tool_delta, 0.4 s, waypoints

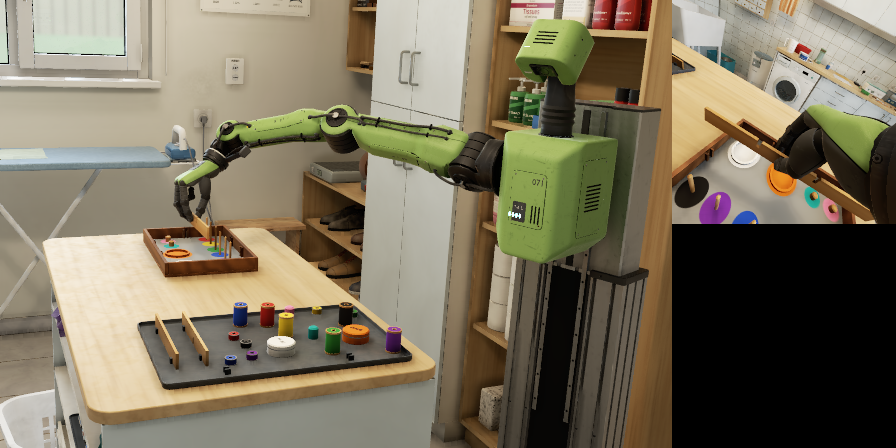R -321 464 1907, 0 98 -20, -87 -10 -48, 1, tips 15 35 124, 24 53 125, 6 50 125, -10 43 56. Base. Camera 574, 1 24 97, 100 -5 0

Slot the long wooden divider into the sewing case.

R473476530502495504499t499508498i499498499m500496498r500500500
